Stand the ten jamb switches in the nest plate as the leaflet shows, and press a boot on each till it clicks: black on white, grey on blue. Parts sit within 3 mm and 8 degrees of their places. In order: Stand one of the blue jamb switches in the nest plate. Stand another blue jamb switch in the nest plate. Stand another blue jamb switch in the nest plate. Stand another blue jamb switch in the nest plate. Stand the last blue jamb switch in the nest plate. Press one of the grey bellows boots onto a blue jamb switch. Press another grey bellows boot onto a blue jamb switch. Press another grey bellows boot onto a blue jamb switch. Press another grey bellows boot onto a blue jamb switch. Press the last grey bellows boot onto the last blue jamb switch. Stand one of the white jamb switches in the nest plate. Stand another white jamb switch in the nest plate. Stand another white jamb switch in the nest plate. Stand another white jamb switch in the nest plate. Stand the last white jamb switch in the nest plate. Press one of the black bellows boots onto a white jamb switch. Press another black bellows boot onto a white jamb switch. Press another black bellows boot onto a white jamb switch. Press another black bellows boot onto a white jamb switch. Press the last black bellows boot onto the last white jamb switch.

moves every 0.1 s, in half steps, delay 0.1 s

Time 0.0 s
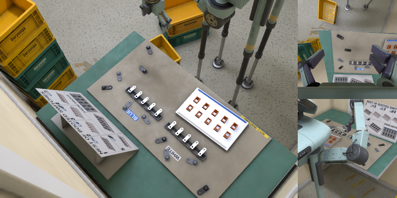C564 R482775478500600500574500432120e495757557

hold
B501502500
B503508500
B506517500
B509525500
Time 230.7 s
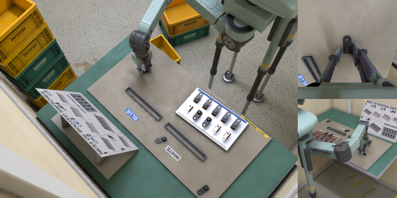C564 R465834454500600500579500561031e512771531

hold
hold
R500500500500500500481
hold
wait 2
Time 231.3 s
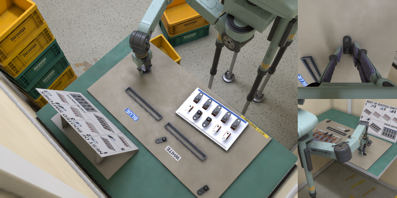C564 R465834454500600500579500561028e512771531

hold
hold
hold
hold
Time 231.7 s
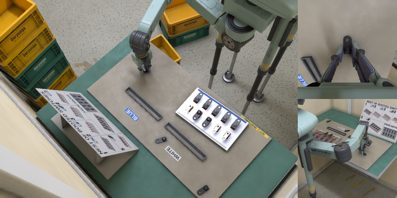C564 R465834454500600500579500561023e512771531

hold
hold
R500490500
R502478501
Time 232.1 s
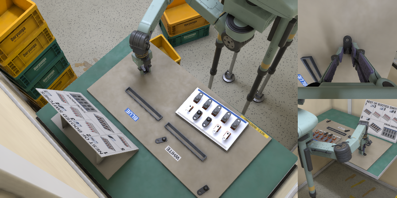C564 R465834454500600500579500561022e512771531

R502462501
R500450500501498498500
R504444493501484498500
R513450487500470500500
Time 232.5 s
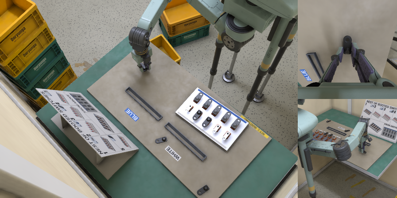C564 R465826454500600500579500562022e513768530

R524466475500464500500
R535484465500462500500
R540496461500462500500
R542496457500462500500
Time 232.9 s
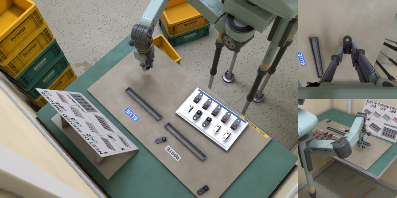C564 R470819449500600500561500579022e512765528

R541498459500464500500
R540500461500464500500
R541500459498462499500
R542500457499462497500e477512477
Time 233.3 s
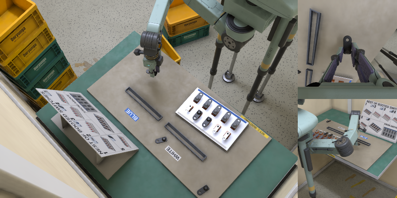C564 R478818440499600500537500593022e509765525

R542502457501462498500
R541502459500462500500
R541500459498462499500
R541498459498464499500
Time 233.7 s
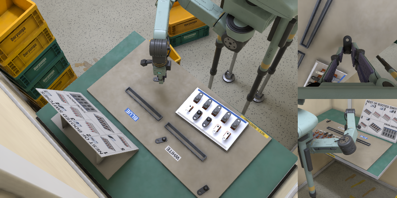C564 R487818431500600500509500600022e504767519

R542498457500464500500
R542498457500462500500
R542498457500462500500
R543500458498462499500
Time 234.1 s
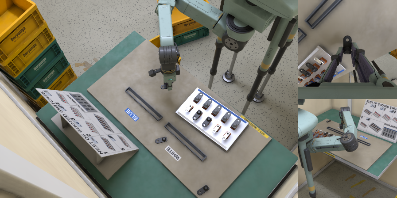C564 R496818421500600500481500598022e499767511

R542500460498464499500
R541498462498464499500
R540498461500462500500
R542500457500462500500
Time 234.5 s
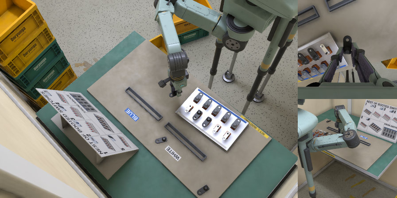C564 R505818413500600500455500589022e494767502

R541500459500464500500e480508444
R541502459500464500500
R538510464498468499500
R531520472498476499500
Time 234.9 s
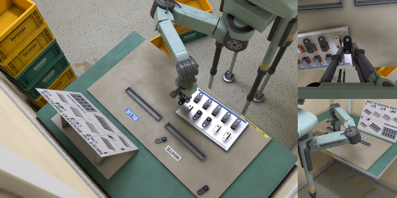C564 R514818404500600500432500574022e490768490

R517524482
R504522493500496500500
R501512498
R500504500
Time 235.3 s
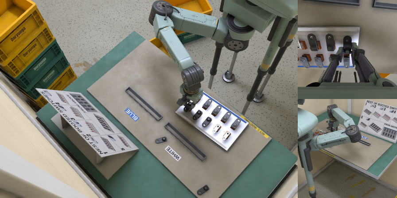C564 R518822400500600500424500566022e488770485

hold
hold
R502502501500502500500
hold
R501504498
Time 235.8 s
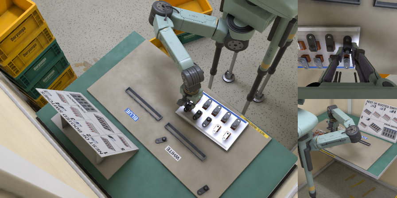C564 R518823400500600500425500566022e488770485

R501506498
R501506498
R500506500
R500506500
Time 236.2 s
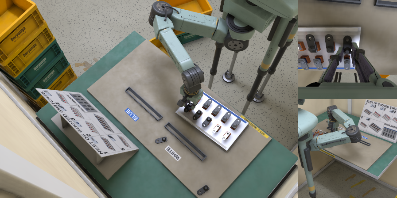C564 R518824399500600500425500566022e488770484

R500506500
R500504500
hold
hold
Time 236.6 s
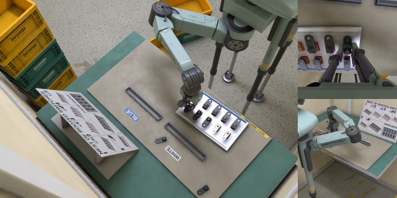C564 R518825399500600500425500566022e488771484

hold
R502502501
R502504501
R500504500
R500506500
R500508500
